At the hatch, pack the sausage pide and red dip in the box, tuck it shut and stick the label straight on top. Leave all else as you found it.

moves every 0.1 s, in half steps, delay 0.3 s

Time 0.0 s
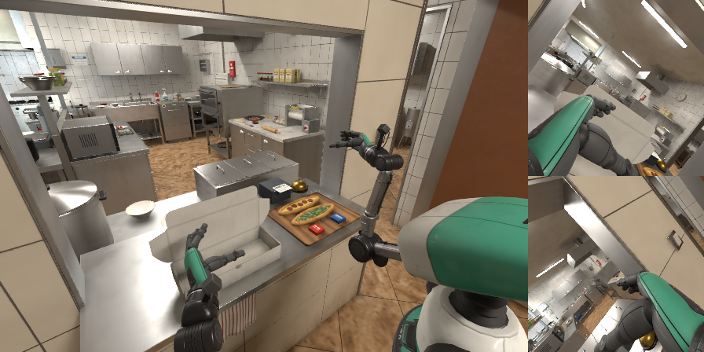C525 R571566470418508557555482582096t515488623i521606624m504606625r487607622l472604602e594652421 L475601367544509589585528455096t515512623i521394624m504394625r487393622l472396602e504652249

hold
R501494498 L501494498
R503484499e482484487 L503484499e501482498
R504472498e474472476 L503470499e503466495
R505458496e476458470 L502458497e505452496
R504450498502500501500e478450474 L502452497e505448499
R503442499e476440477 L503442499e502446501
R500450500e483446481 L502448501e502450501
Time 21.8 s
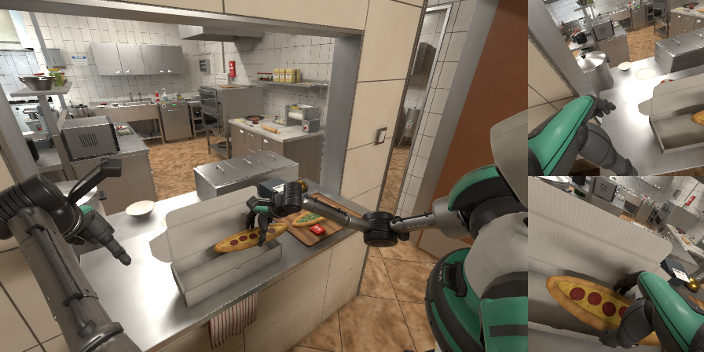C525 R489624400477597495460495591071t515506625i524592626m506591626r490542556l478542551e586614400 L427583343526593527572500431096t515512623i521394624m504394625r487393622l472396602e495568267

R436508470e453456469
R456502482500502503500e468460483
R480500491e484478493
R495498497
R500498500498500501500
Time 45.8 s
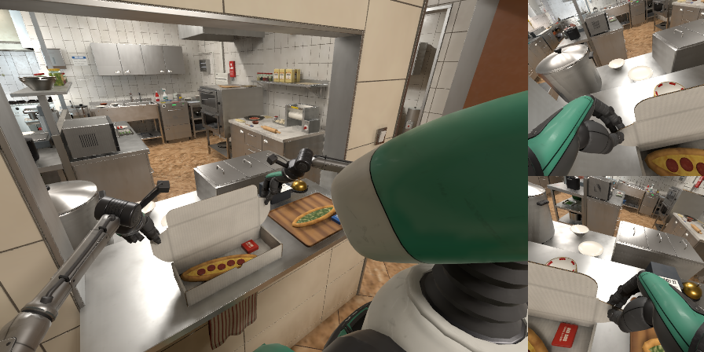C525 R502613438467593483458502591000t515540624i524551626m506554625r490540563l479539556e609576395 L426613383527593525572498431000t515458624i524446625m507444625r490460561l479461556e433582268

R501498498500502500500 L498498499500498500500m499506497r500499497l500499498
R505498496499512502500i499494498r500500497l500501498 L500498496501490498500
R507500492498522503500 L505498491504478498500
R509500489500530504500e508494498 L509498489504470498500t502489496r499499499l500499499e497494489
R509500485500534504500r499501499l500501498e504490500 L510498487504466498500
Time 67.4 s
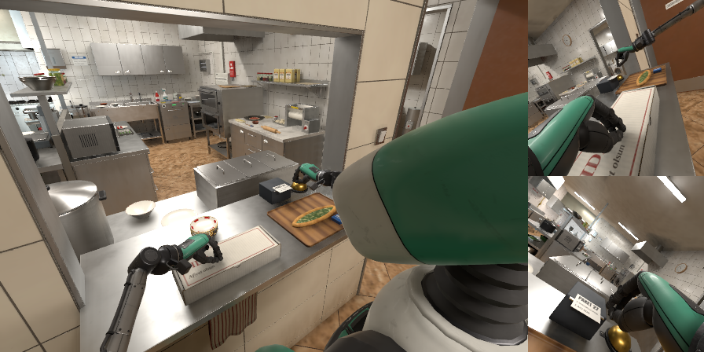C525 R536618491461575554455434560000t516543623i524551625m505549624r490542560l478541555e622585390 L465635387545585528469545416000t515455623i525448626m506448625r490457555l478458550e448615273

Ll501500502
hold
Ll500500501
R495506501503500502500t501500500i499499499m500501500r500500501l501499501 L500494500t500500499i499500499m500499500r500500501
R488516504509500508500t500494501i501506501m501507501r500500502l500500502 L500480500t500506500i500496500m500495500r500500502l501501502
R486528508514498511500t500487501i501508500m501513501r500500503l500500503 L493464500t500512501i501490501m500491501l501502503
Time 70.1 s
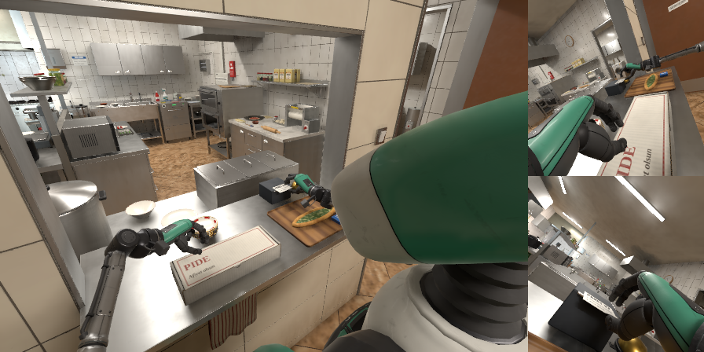C525 R529631499452559565465419547022t515528624i524566625m506565625r490540566l479539559e600614383 L455623388545585528469544416017t515470625i524437625m507437626r490460566l479461560e445609277

hold
Ri500495500m500495500
Rt500503500i500495500m500495500
Ri500495500m500495500
Rt500503500i500495500m500495500
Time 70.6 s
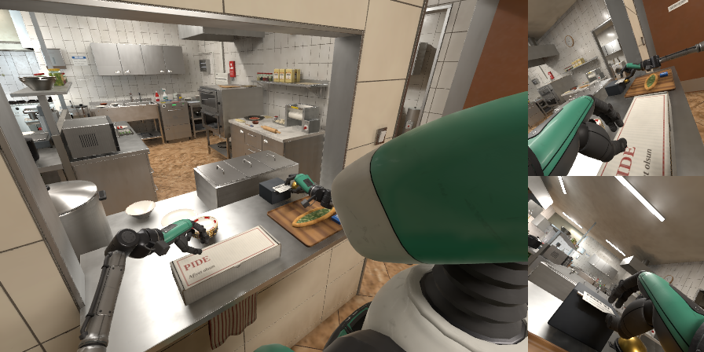C525 R529631499452559565465419547013t515532624i524560625m506560625r490540566l479539559e600614383 L455623388545585528469544416017t515470625i524437625m507437626r490460566l479461560e445609277

Rt500503501i500495500m500495500
Rt500503500i500495500m500495500
Rt500504500i500495500m500496500
Rt500505500m500497500
hold
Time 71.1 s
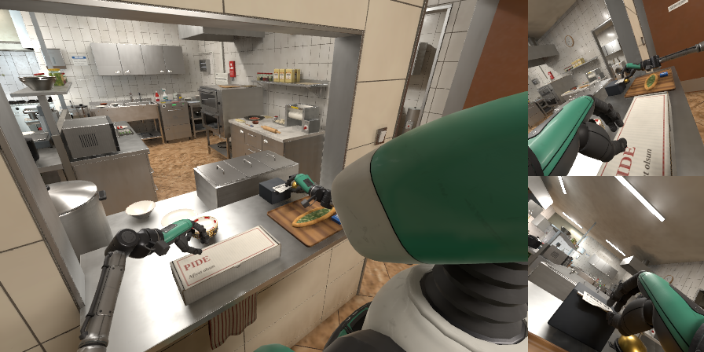C525 R529631498452559565465419547003t515536625i524554626m506553625r490540566l479539559e600614383 L455623388545585528469544416017t515470625i524437625m507437626r490460566l479461560e445609277

Rt500505500m500499500
Rt500505498i499496498m500497498
Rt501512495i497492497m499493496r500500498l500500498
Rt502520492i496489496m499489494r500500497
Rt503522491i496489496m499489494l501500497
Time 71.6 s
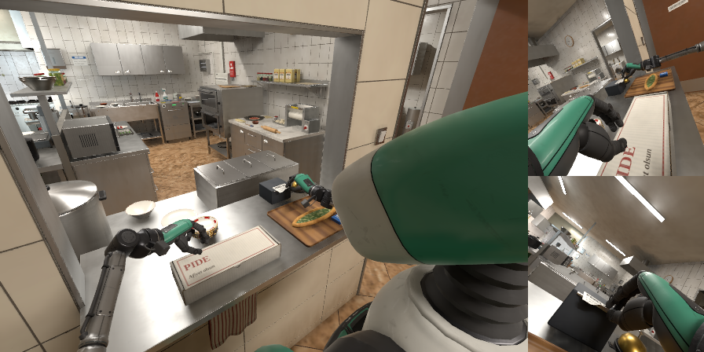C525 R530631498452559565465419547000t515539625i525551626m506552626r490540566l479539559e600614383 L455623388545585528469544416017t515470625i524437625m507437626r490460566l479461560e445609277

R500498500i497489495r500500497
R496494502493500496500r500500497l501501498
R491488506485500491500l500500498
R486484508483500490500r500500497l500500498
R490486508483500490500l500500498
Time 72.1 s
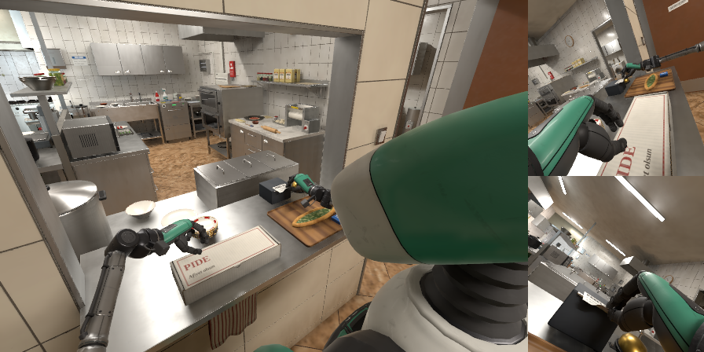C525 R529631499453560564464420548000t514540624i523550625m506550625r490540562l479539556e601613383 L455623388545585528469544416017t515470625i524437625m507437626r490460566l479461560e445610277

R489484507486500489500
R497482512486502489500t503520492r500501498l500501498
R497480510489500491500
R501476510492502493500
R499476506493500496500r499501498l500501499
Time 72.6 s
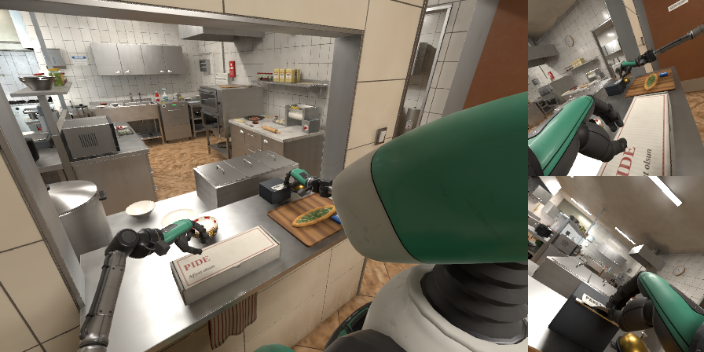C525 R526626501459573555457432559000t514541624i524550625m506550625r491541558l479540553e604594392 L455623388545585528469544416017t515470625i524437625m507437626r490460566l479461560e445609277

R501474505497500498500
R504472498503500502500
R506472490510500506500
R512474484514500508500
R517478484514500508500
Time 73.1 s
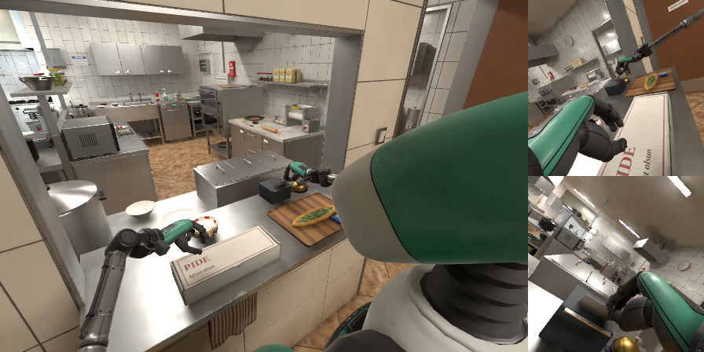C525 R526620502461575553456434561000t514541624i524550625m506550625r490542556l478541551e604584395 L455623388545585528469544416017t515470625i524437625m507437626r490460566l479461560e445609277

R513484489
hold
hold
hold
hold
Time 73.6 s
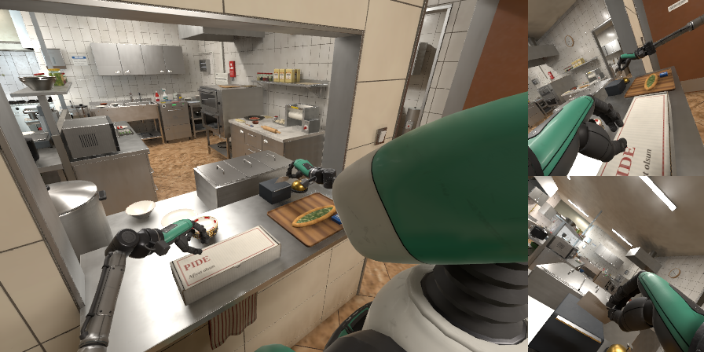C525 R529615499457568559460427555000t514541624i524550625m506550625r490542556l478541551e611590392 L455623388545585528469544416017t515470625i524437625m507437626r490460566l479461560e445610277

hold
R491498480502498501500
R481496458e525498494
R468494434502498501500e536492491
R457490413503498502500e536492491
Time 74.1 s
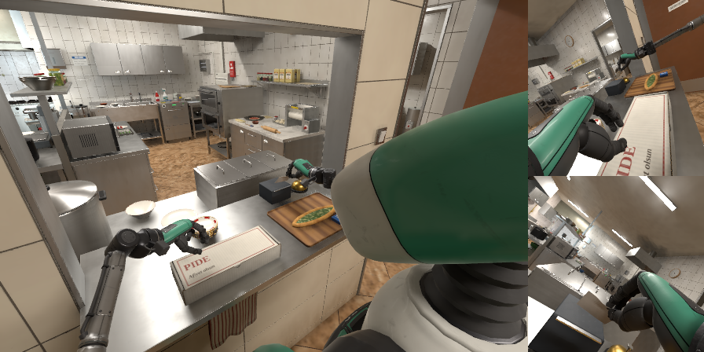C525 R528615498457568559460427555000t514541624i524550625m506550625r490542556l478541551e612590392 L455623388545585528469544416017t515470625i524437625m507437626r490460566l479461560e445609277

R449494399504498500500
R447492398504496500500
R448496396504496500500
R446498395504496500500
R446500395504496500500e498506499
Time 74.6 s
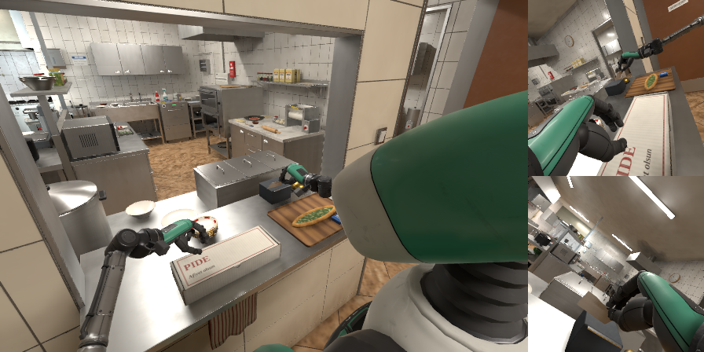C525 R516613474455565561459424551000t514541624i524550625m506550625r490542556l478541551e620589389 L455623388545585528469544416017t515470625i524437625m507437626r490460566l479461560e445609277

R445500397504496500500e492506502
R445502397504496500500e485514502
R446508395e477520503
R450510402502496501500
R453510411504496500500
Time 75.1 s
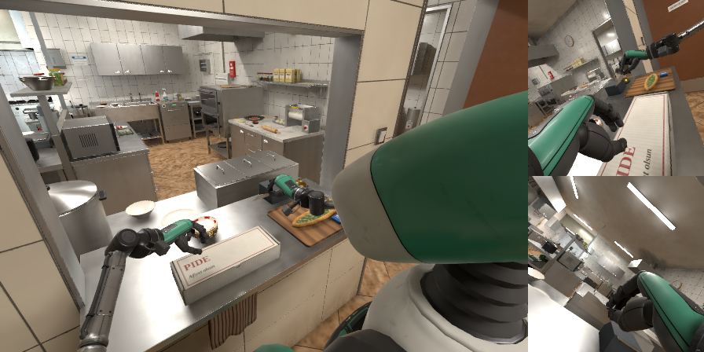C525 R504613449453563562459422547000t514541624i524550625m506550625r490542556l478541551e620592389 L455623388545585528469544416017t515470625i524437625m507437626r490460566l479461560e445610277

R458510419
R462510423504498500500
R465512427t504520492r500501500e465522500
R464512429503498502500e463522499
R462512431e460524497
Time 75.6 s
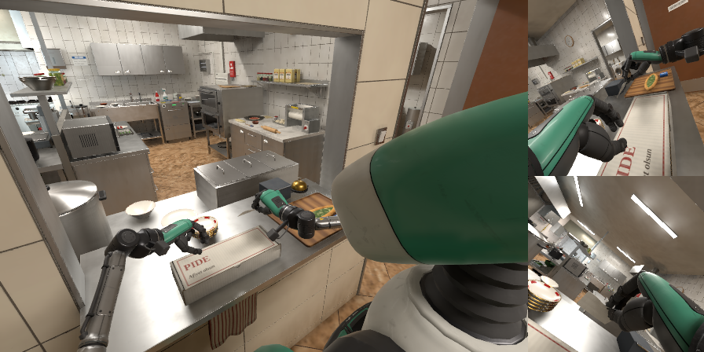C525 R492615427451561563458421544000t514541624i524550625m506550625r490542556l478541551e612599389 L455623388545585528469544416017t515470625i524437625m507437626r490460566l479461560e445610277

R464514429502496501500
R465516430503496499500
R468514436503498499500
R473510448
R481508463502498501500
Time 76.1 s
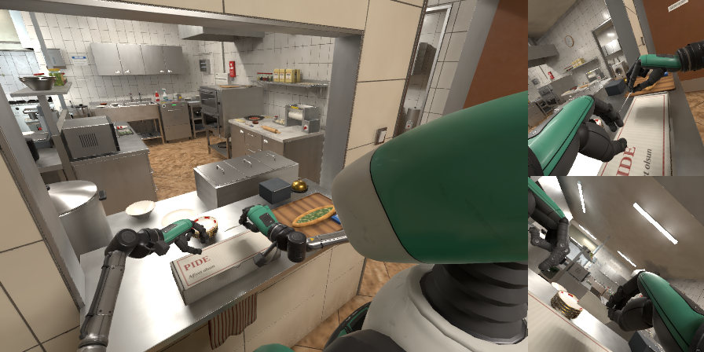C525 R482619408449559563458419541000t515541624i524550625m506550625r490542556l478541551e602606388 L455623388545585528469544416017t515470625i524437625m507437626r490460566l479461560e445609277

R491504480
hold
hold
hold
hold
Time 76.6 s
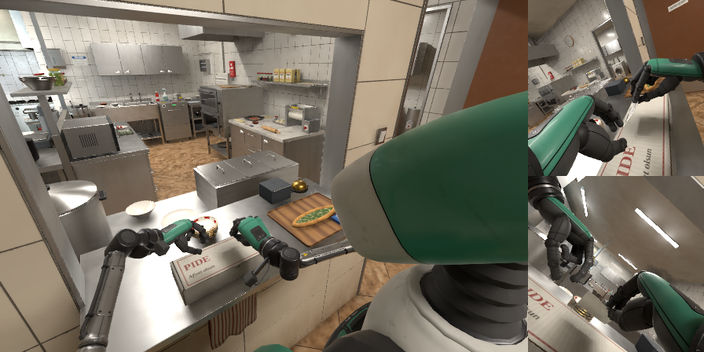C525 R478621400448558563458419540000t515541624i524550625m506550625r490542556l478541551e596610386 L455623388545585528469544416017t515470625i524437625m507437626r490460566l479461560e445609277

R498514499496500502500e497500501 L504502505498488499500
R496528500492498502500 L511504513497476498500
R498532499489498503500 L516504517498466496500
R502530497490500501500 L517502518498462496500
R504526493489502498500 L519506519498462496500
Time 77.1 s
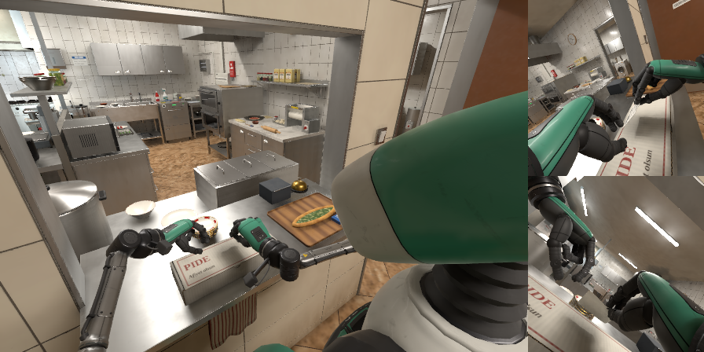C525 R478624400448559561458419542000t515541624i524550625m506550625r490542556l478541551e596610386 L456624390543585530476543413017t515470625i524437625m507437626r490460566l479461560e445610275

R505522491490502494500 L516504519499462495500
R506518494488502493500 L516502517499468495500
R505514496488502493500 L513502513499476497500
R502508497491500495500 L508500507500486500500
hold
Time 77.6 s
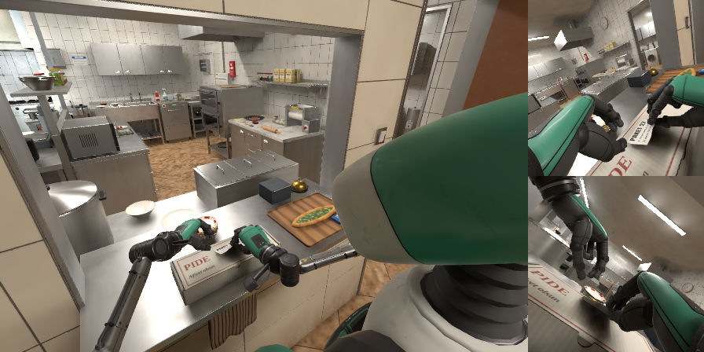C525 R479630399450566556457425550000t515541624i524550625m506550625r490542556l478541551e596612384 L460625395535584541507541409017t515470625i524437625m507437626r490460566l479461560e445612271

R500500500
hold
L502502501
L514506508499494497500e502502504
L528510515499488497500
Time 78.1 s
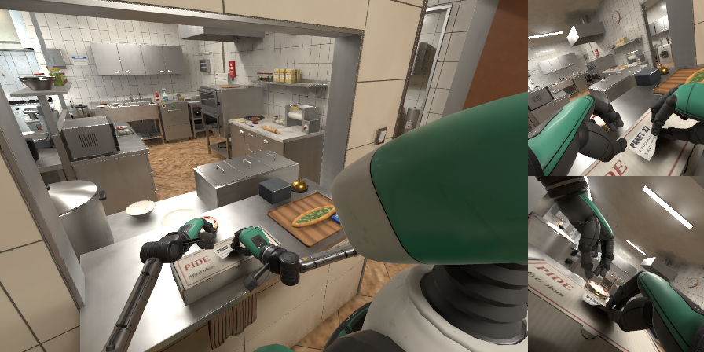C525 R479632398451569553455428552000t515541624i524550625m506550625r490542556l478541551e597612384 L461625396533584543512541410017t515470625i524437625m507437626r490460566l479461560e445612270

L540512519501484498500
L541514520501484498500
L535516519499486497500
L525516513499488497500
L515520507
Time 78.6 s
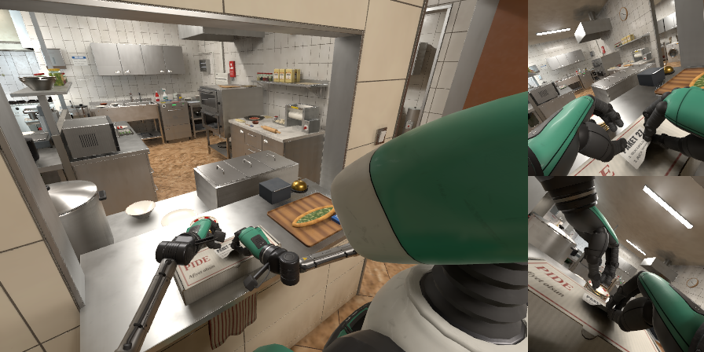C525 R479632398451569553455428552000t515541624i524550625m506550625r490542556l478541551e597612384 L468628400530583546523541412017t515470625i524437625m507437626r490460566l479461560e449616273

L506520501
L502522501
L502520501
L503514499
Lt499501500
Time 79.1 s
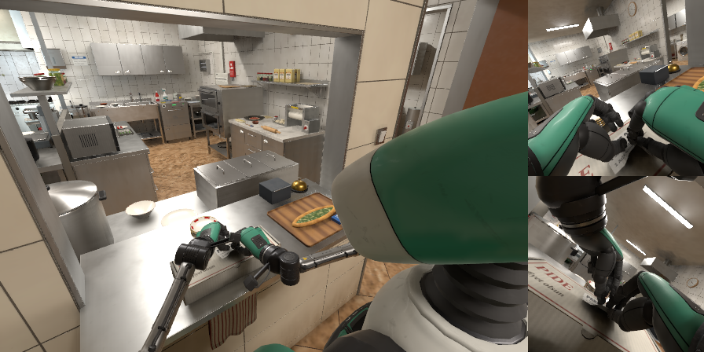C525 R479632398451569553455428552000t515541624i524550625m506550625r490542556l478541551e597612384 L471632401529583547527540413017t515469625i524437625m507437626r490460566l479461560e453620275

hold
Lt498504501
Lt498505501
Lt498506501
Rt504515494i498492497m499492496
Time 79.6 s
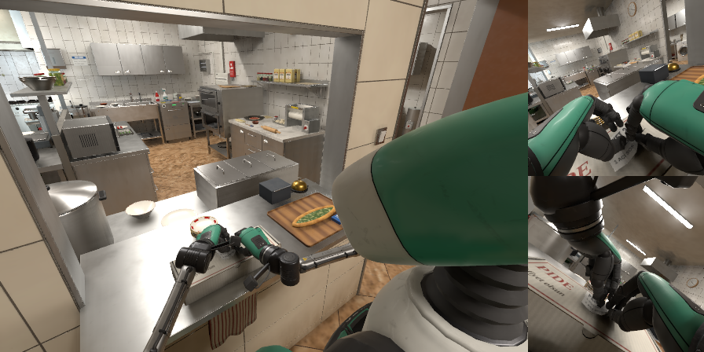C525 R479632398451569553455428552000t515541624i524550625m506550625r490542556l478541551e596612384 L471633401529583548527541413014t516466624i524437625m507437626r490460566l479461560e453620274

R501496503t501505498i499497499m500497499 Lt497507501
R501494503t500499500i500501500m500501500
R502494504t500499500m500502500 Lt497507502
R502494504t500499500i500502500m500502500 Lt497508502
R502494504t499499499i500503500m500503500
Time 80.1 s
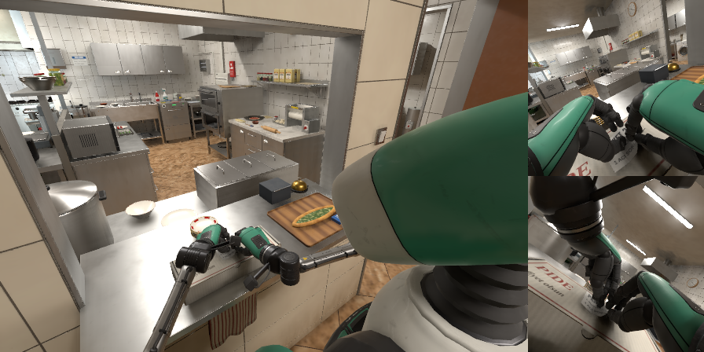C525 R479631398451569553455428552000t515539624i524550626m506551625r490542556l478541551e597612384 L471633401529583548527541413014t516467623i524437625m507437626r490460566l479461560e453620274

R504492505t499497499i500508500m500507500r500499501l500499501 L502508501499500502500
R516494505t499494499i500511500m500510500r500499504l500499504 Lt496508501
R527496502t498494499i500508500l500499503 L500508500t496509501
R534492502t498496499r500499507l501498504e529486506
R537484504t497498499l501498503 L500506500
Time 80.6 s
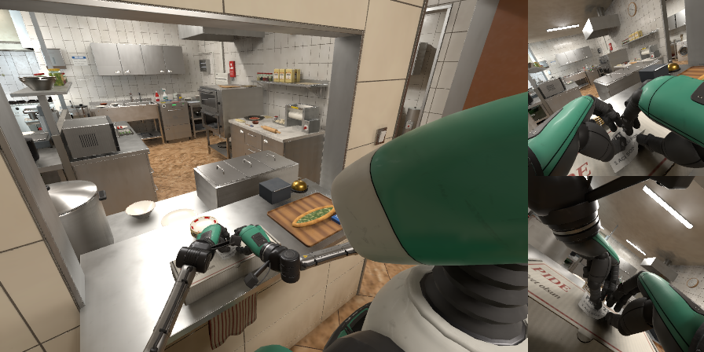C525 R480630399451569553455428552012t516531625i524558625m506558625r490542558l478541553e598611385 L471633401528583548527541413015t516468624i524437625m507437626r490460566l479461560e453620275

R543472507498500499500r500499505l501499503 L502494501t496506501
R550462509495500497500r500500502 L503482502t495506501
R560458520486496492500t497500500l500500502 L517478506t495504501
R574456533479494488500t495501500r500500501 L525488508t492501500
R585454542474492484500t492502500 L524504507t488499500
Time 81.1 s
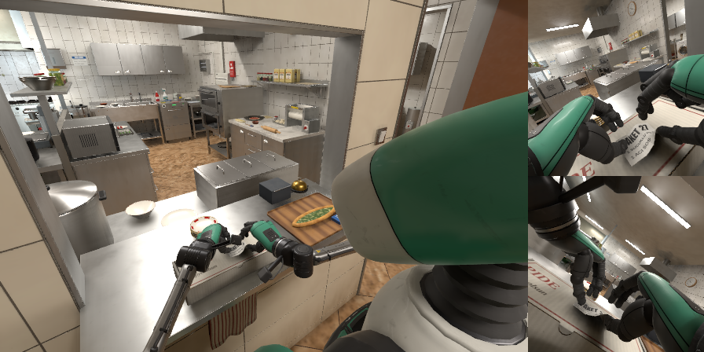C525 R490625400451570552455429553020t518527624i524562625m506562625r490540565l479539558e608606386 L472631402529583547527540413022t518474625i524437625m507437626r490460566l479461560e453620275

R590452545473492483500t489502499e598404492 L511516504t486498500
R586452543473492483500t487502499 L496526500t482499500
R575456534473492486500t492502500 L494524499t482498498
R553470525478494489500t501502501 L498514499t491497498
R537478520485496493500t503502501 L498506499
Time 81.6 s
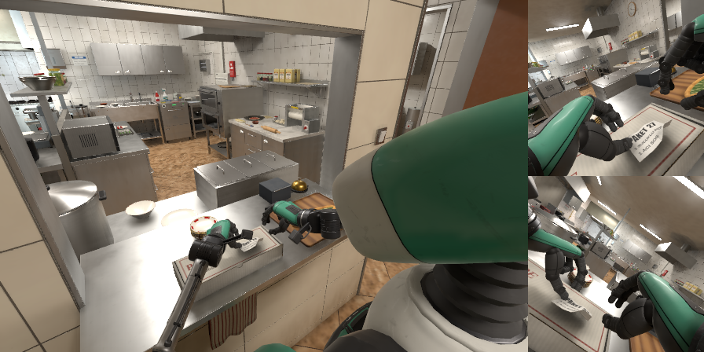C525 R510615409458585532443447563018t513529624i524562625m506563625r490540566l478538559e630586385 L478632403528583547527540413020t513473626i524437625m507437626r490460566l479461560e456622277

R518490513 L494492499t495500499
L488478497t498502500
R499500502498500499500 L471478490t502502500
L456488480t504501501
L455500478t504501501
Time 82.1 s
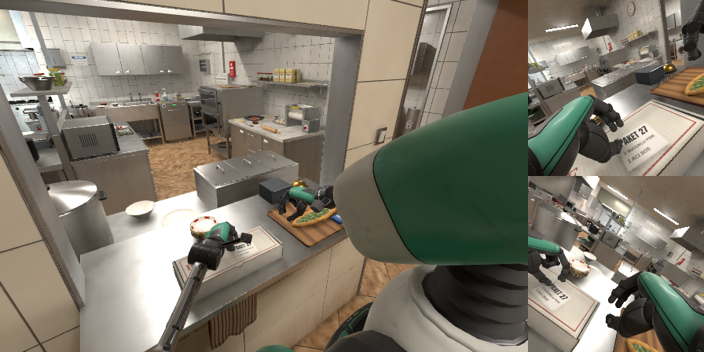C525 R519611413461590521438457566016t515531625i524562625m506563625r490540566l478538559e639579381 L477631403528584547527540413016t506469623i524437625m507437626r490460566l479461560e455621277

L466508482t504500501
L483518490t504500500
L495520497t503499500
L500516500t503499500
L502504501
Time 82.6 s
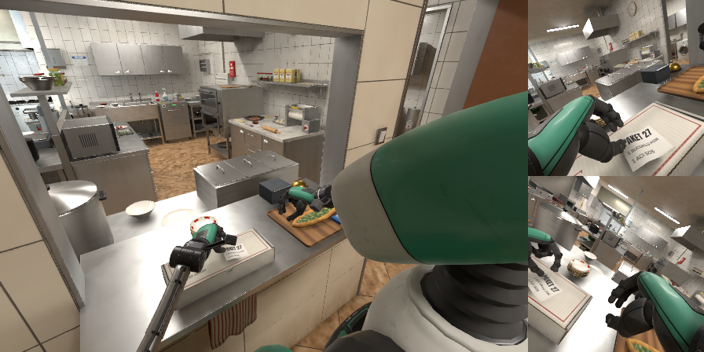C525 R519611413462590521438458567016t515531625i524562625m506563625r490540566l478538559e639579381 L468632399528583547527541413017t513470624i524437625m507437626r490460566l479461560e451619272

L502492501
L502480501
L502466501t502502500
L500462500
L500470500t500501500
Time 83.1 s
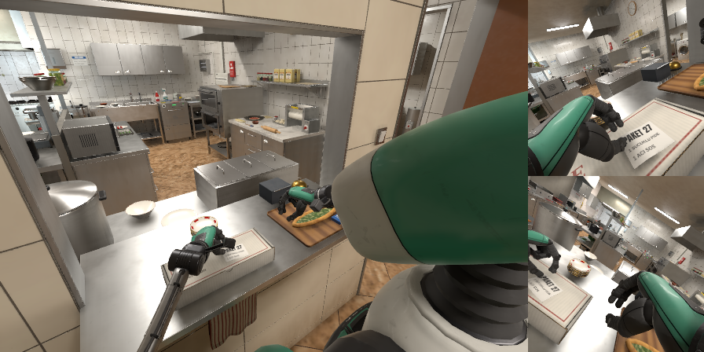C525 R519611413462590521438458567016t515531625i524562625m506563625r490540566l478538559e638579381 L468632399528583547527540413016t515468624i524437625m507437626r490460566l479461560e451619272

hold
hold
hold
L500500500t499499500
hold
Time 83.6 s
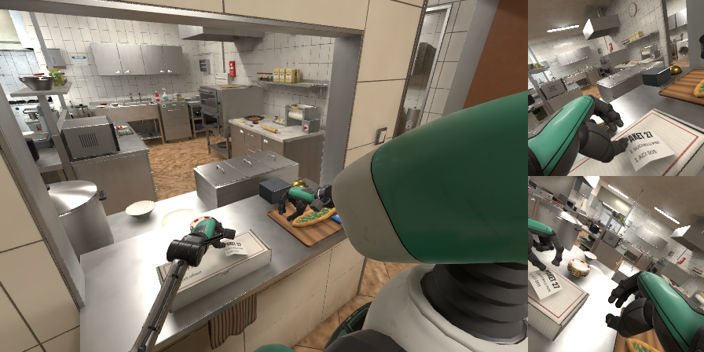C525 R519611413462590521438458567016t515531625i524562625m506563625r490540566l478538559e638579381 L468626399528584547527540413018t516470625i524437625m507437626r490460566l479461560e450618273

Lt499499500
Lt499500500
hold
hold
Rt508503500i500508501m500502501
